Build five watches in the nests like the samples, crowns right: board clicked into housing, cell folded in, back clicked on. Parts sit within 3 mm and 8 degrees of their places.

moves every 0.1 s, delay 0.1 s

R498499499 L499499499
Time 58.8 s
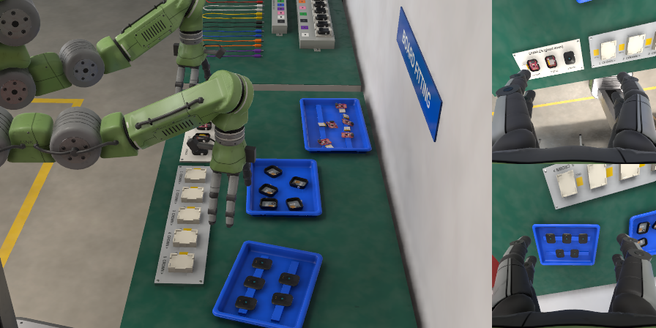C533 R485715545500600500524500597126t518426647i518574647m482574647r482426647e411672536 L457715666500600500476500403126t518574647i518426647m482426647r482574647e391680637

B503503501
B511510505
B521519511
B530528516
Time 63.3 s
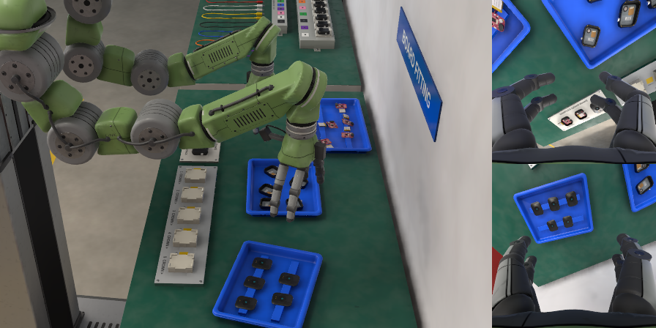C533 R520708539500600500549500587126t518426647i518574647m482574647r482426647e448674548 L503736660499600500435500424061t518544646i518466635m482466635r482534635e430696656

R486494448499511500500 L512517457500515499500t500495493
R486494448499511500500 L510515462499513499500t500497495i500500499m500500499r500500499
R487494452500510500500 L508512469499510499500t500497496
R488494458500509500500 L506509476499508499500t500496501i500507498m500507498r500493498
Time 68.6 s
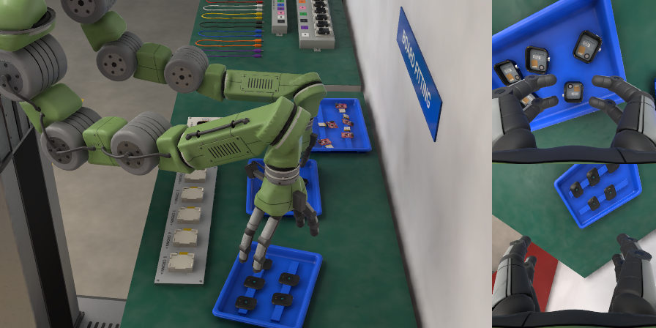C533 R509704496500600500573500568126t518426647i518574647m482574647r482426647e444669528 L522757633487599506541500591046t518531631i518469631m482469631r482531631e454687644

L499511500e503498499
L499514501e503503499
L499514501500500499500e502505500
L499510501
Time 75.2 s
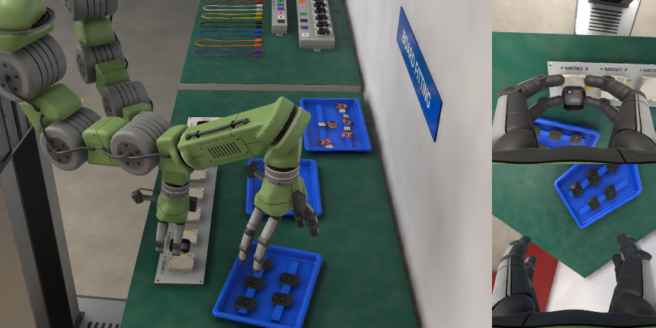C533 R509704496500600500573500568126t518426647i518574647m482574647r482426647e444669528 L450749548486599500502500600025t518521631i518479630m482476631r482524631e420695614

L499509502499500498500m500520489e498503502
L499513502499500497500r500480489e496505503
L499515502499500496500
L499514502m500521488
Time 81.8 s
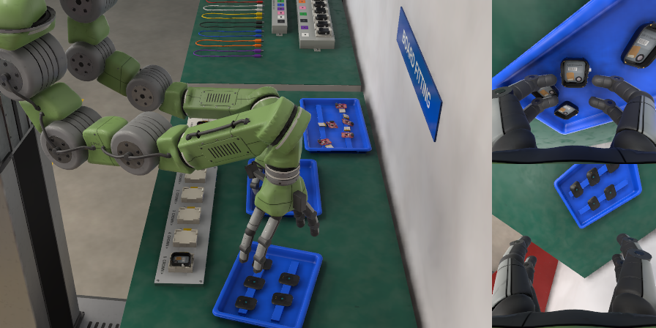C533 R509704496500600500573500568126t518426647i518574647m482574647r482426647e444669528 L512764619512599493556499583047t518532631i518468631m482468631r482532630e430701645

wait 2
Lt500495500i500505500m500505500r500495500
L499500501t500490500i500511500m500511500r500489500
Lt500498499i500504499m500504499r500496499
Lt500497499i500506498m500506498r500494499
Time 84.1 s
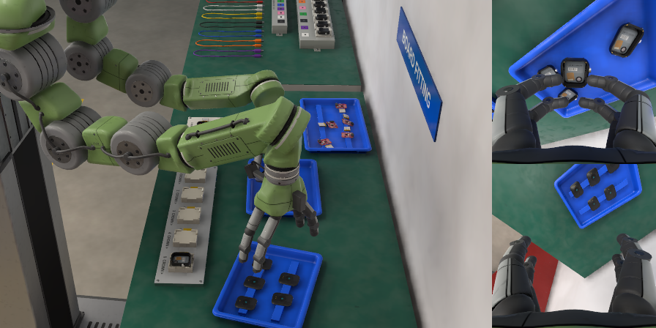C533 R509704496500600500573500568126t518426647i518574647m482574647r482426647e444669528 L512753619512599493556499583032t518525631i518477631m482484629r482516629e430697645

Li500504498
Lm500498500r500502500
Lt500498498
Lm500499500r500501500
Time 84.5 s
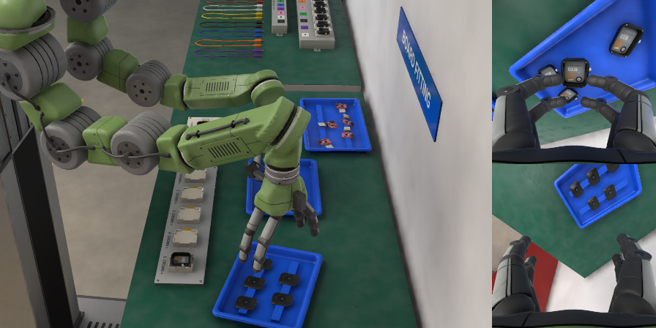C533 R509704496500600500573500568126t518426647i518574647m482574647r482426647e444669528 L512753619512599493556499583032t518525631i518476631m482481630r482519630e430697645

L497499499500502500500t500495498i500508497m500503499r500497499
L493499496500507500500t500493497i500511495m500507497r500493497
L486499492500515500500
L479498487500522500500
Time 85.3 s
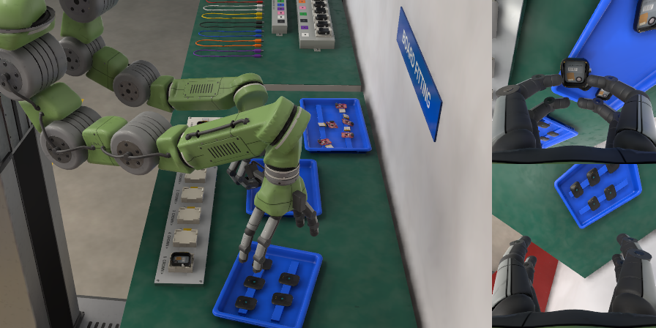C533 R509704496500600500573500568126t518426647i518574647m482574647r482426647e444669528 L497752608507599488591499542032t518525631i518477631m482486628r482514628e423697645

L464497476500540501500t500497498i500505498m500496501r500504501
L463497475499539501500m500497501r500503501
L463497475499539501500
L464497476500540500500t500498499i500504499r500502501e493500495
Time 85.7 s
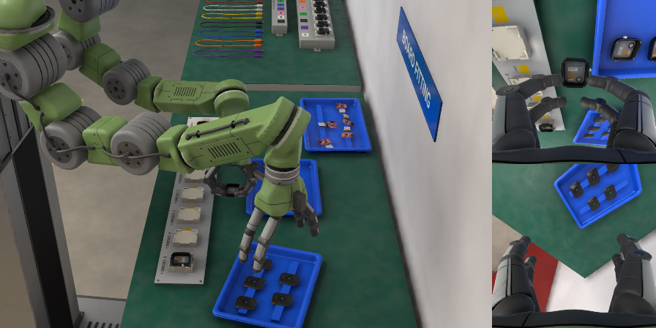C533 R509704496500600500573500568126t518426647i518574647m482574647r482426647e444669528 L481751597498599487598500483032t518525631i518477631m482482629r482518629e416696644

L464497476500540500500t500497499i500506498m500501500r500499500e494503494
L464497476500539501500t500496498i500507497m500502499r500498499e496502493
L463497475500540501500t500494497i500509496m500504498r500496498e496498492
L463497475499540501500t500493497i500510496m500504498r500496498e497497490
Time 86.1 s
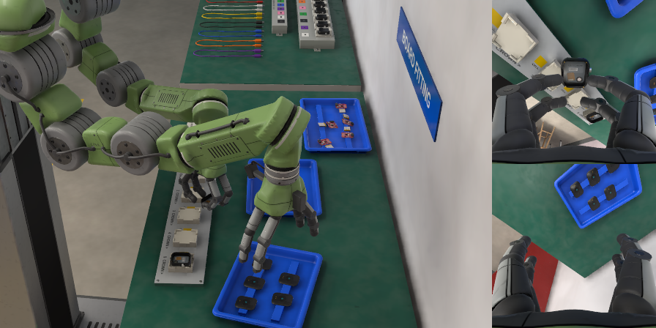C533 R509704496500600500573500568126t518426647i518574647m482574647r482426647e444669528 L465749586491599491571500429032t518525631i518477631m482483629r482517629e413696642

L465497476499538501500i500509496e497499490
L468498479500535501500t500494498m500501500r500499500
L472498482500530500500t500495498i500508497m500499501r500501501
L477497485499524500500i500507497m500498501r500502501
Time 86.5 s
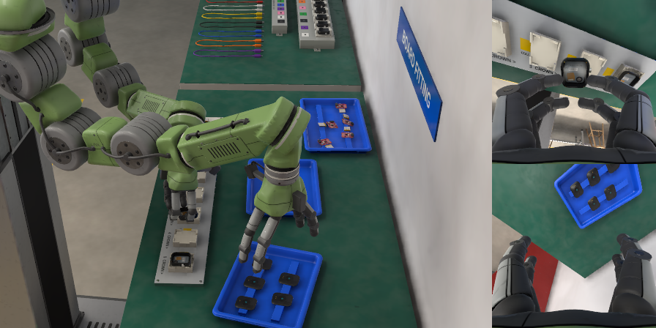C533 R509704496500600500573500568126t518426647i518574647m482574647r482426647e444669528 L451749575487599498522501402032t518525631i518477631m482486628r482514628e411695637

L484498490499517501500t500496498i500506497m500497501r500503501
L490498494500511501500t500497498i500505498m500497501r500503501
L494499497500505500500i500504498m500497501r500503501
Lt500497499
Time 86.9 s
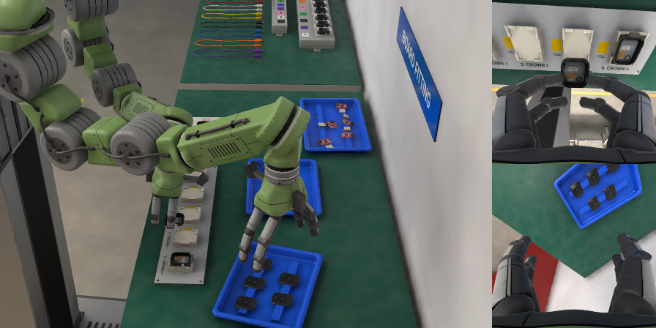C533 R509704496500600500573500568126t518426647i518574647m482574647r482426647e444669528 L445748571486599501499501400032t518525631i518477631m482483629r482517629e411693634

L499500501499500500500
Lt500496498i500507497m500502499r500498499
L499500502500500500500t500494498i500509497m500504499r500496499
Lt500493497i500510496m500505498r500495498
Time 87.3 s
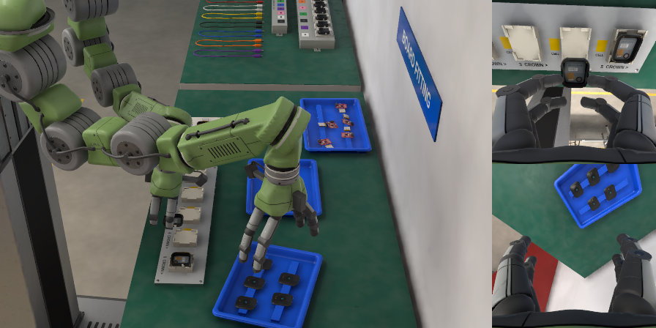C533 R509704496500600500573500568126t518426647i518574647m482574647r482426647e444669528 L444748570486599500498500400032t518525631i518477631m482482629r482518629e410693634

hold
Lt500494497i500509496m500501499r500499499
Lt500495498i500508497m500498501r500502501
Lt500496498i500506497m500497501r500503501
Li500506498m500496502r500504502
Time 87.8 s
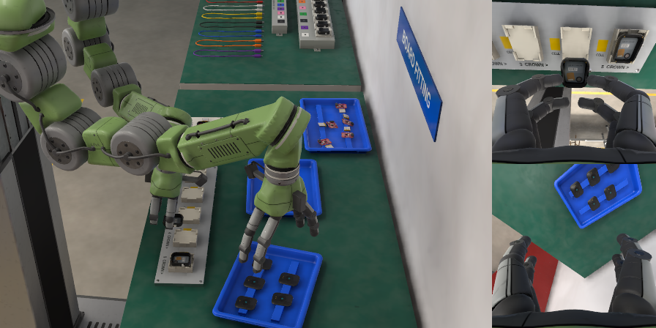C533 R509704496500600500573500568126t518426647i518574647m482574647r482426647e444669528 L444748570486599501498500400032t518525631i518477631m482485628r482515628e410693634

L502501501t500497498i500505498
L506506500i500504498m500497501r500503501
L510511500t500498499m500498501
L513515500r500501500
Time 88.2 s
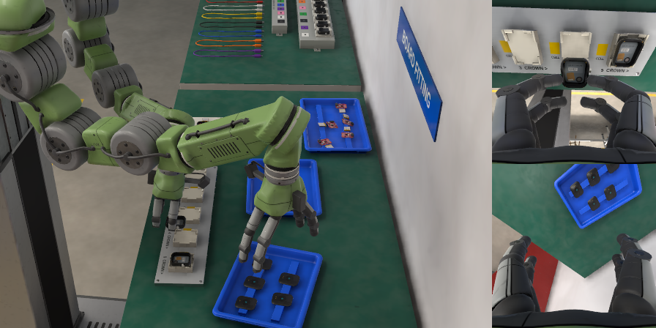C533 R509704496500600500573500568126t518426647i518574647m482574647r482426647e444669528 L446750570486599501498500400032t518525631i518477631m482482629r482518630e411693634

L512515501t500496498i500507497m500503499r500497499
L507513501t500493497i500510495m500506497r500494497
L502511501i500511495m500506497r500494497
L500509501
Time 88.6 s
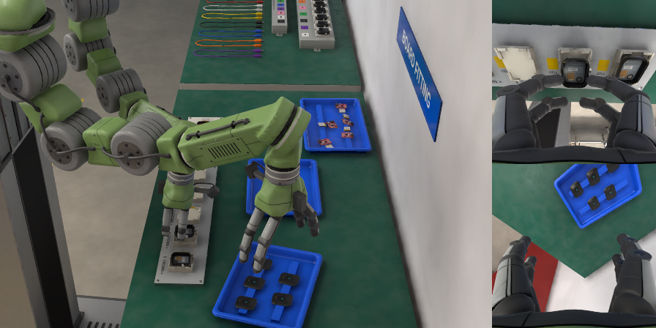C533 R510704496500600500573500568126t518426647i518574647m482574647r482426647e444669528 L451757570486599501498501400032t518525631i518477631m482485628r482515628e414696632

L500505501i500510496m500501500r500499500
Lt500494498i500509497m500499501r500502501
Lt500495498i500507497m500497502r500503502
Lt500496498i500506498m500496502r500504502
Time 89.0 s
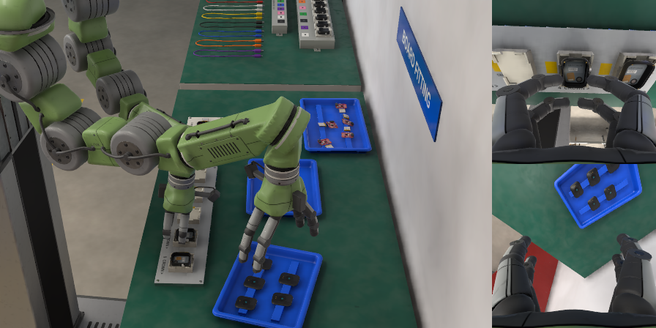C533 R509704496500600500573500568126t518426647i518574647m482574647r482426647e444669528 L451759570486599501498500400032t518525631i518477631m482486628r482514627e414697632

Li500505498
Lt500498499i500503499m500499500r500501500
Lt500500501i500501500m500502499r500498499
Lt500501500i500499500m500501499r500499499
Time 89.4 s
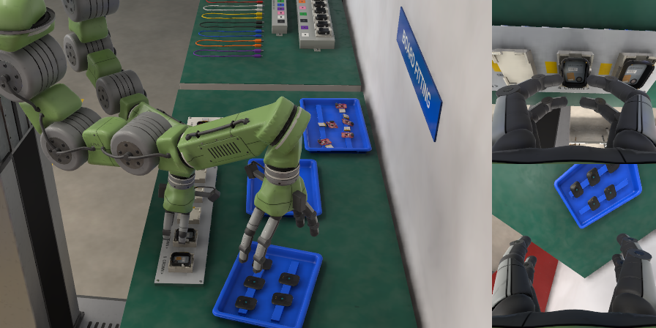C533 R509704496500600500573500568126t518426647i518574647m482574647r482426647e444669528 L451759570486599501498500400032t518525631i518477631m482483629r482517629e414697632

L499500501t500502500i500498500m500500499r500500499
Lt500503500i500497500m500498500r500502500
Lt500506499i500493499m500489501r500511501
L499499501t500507501i500490503m500485503r500515503
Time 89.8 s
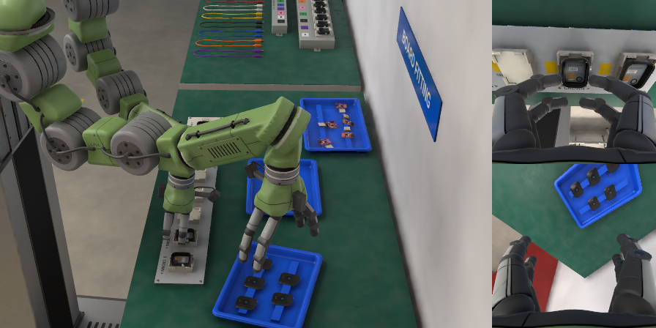C533 R509704496500600500573500568126t518426647i518574647m482574647r482426647e444669528 L451759570486599501498500400036t518527632i518475631m482483628r482517628e414697632

Lt500505500i500493501r500513503
Lt500502500i500497500m500492502r500508502
hold
L499496501t500499500m500498500r500502500
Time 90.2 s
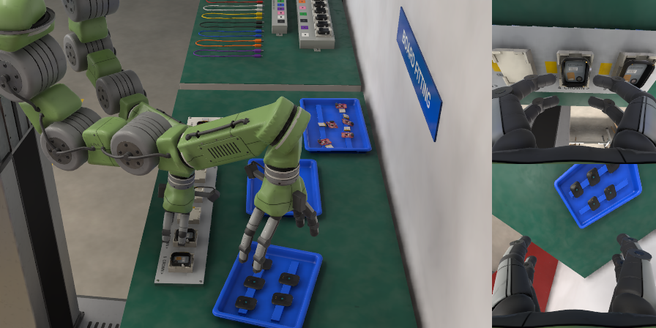C533 R509704496500600500573500568126t518426647i518574647m482574647r482426647e444669528 L451759570486599501498500400049t518533631i518467632m482469631r482531631e414697632

L500489501
L502484505499497499500
L507483512500491498500
L513487520500483496500
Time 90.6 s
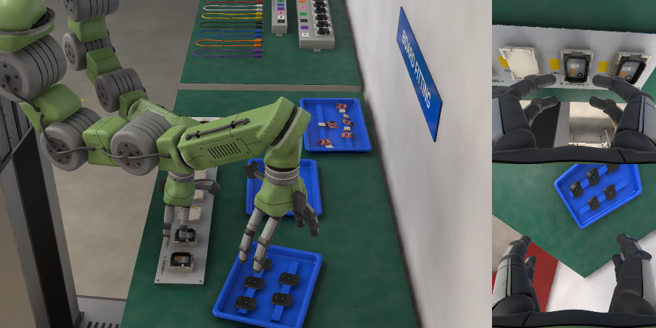C533 R509704496500600500573500568126t518426647i518574647m482574647r482426647e444669528 L452754571487599499502500400048t518532631i518468632m482468631r482532631e413696633

L520493528500476494500
L525498536501470493500
L528500540502466493500
L530501541504463493500
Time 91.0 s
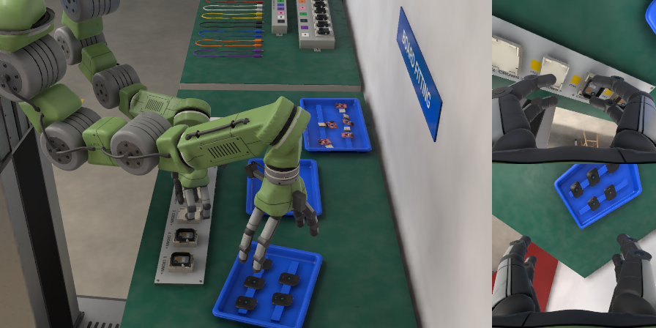C533 R509704497500600500573500568126t518426647i518574647m482574647r482426647e444669528 L462751584497600497540498408048t518532631i518468632m482468631r482532631e410697640

L531500541505463493500
L531500542506463493500
L532500542507463494500
L532499541508463495500
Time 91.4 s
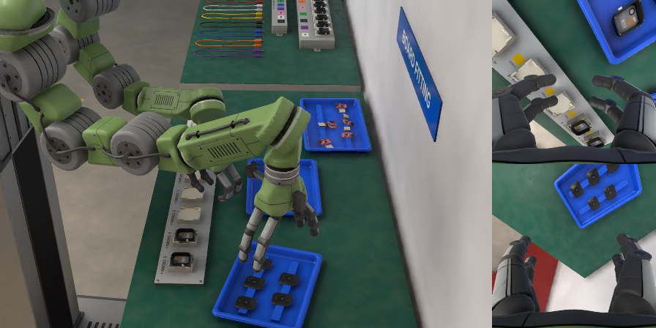C533 R509704496500600500573500568126t518426647i518574647m482574647r482426647e444669528 L476752603506600505583498444048t518532631i518468632m482468631r482532631e410700645

L532500541509462496500
L533500541509462497500
L533500541509463498500
L532500541509463499500
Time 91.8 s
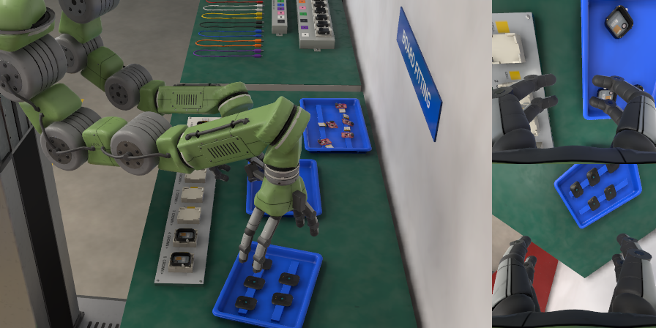C533 R509704496500600500573500568126t518426647i518574647m482574647r482426647e444669528 L490751621503598520600497498048t518532631i518468632m482468631r482532631e418699644

L532499541509463500500
L530499537508466501500
L526499533507471502500
L521501527505477502500
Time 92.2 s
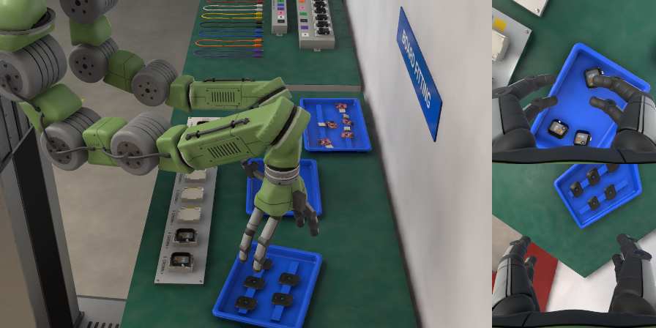C533 R509704496500600500573500568126t518426647i518574647m482574647r482426647e444669528 L503752638487594530587496549048t518532631i518468632m482468631r482532631e435696642

L515504520504483501500
L508507512502490500500
L503508505501496500500
L500506501
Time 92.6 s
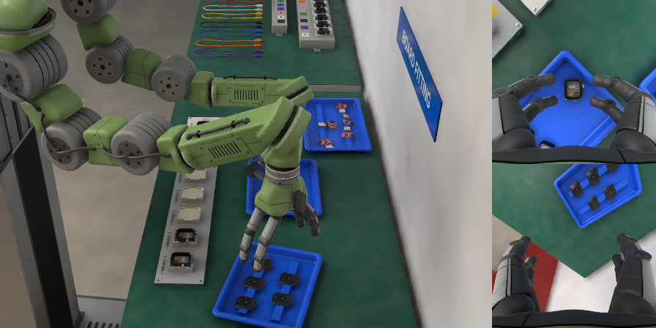C533 R510704497500600500573500568126t518426647i518574647m482574647r482426647e444669528 L509754646478593531574495567048t518532631i518468632m482468631r482532631e446693644

L499502500
hold
hold
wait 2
L498506501i500501500m500501500r500499500
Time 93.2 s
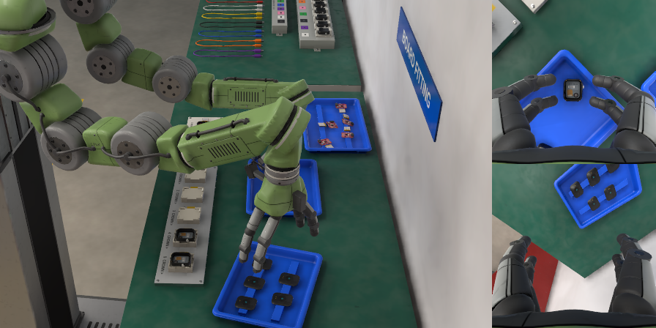C533 R509704496500600500573500568126t518426647i518574647m482574647r482426647e444669528 L509755646478592531574495567048t518532631i518468632m482468631r482532631e447694644

L498512502t500497500i500505499m500505499r500495499
L499514501499500499500t500499500i500501500m500501500r500499500e501504500
L500513501t500497498i500504498m500504498r500496498
L499511501t500500499i500500499m500499500r500501500
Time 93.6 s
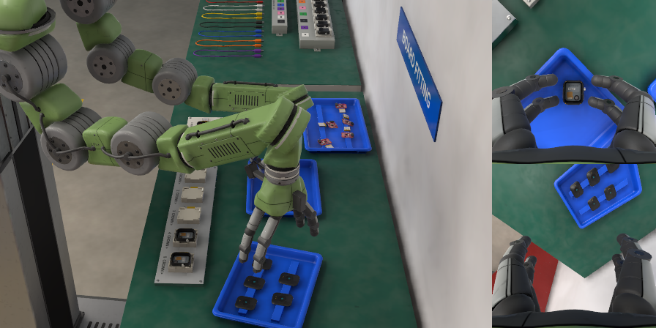C533 R509704496500600500573500568126t518426647i518574647m482574647r482426647e444669528 L509760646478593531574495567044t518531632i518470631m482470631r482530631e447695644

L499508501t500499499i500502499m500502499r500498499
L499504501i500499501m500499501r500501501
hold
Li500499500
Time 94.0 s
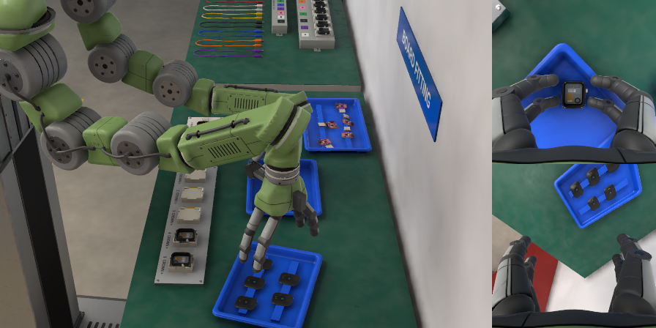C533 R509704496500600500573500568126t518426647i518574647m482574647r482426647e444669528 L509764646479593530574495567042t518530630i518471630m482471630r482529630e447697644

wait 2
Lt500495500i500505500m500505500r500495500
hold
Lt500495500i500505500m500505500r500495500
Li500505500m500505500r500495500
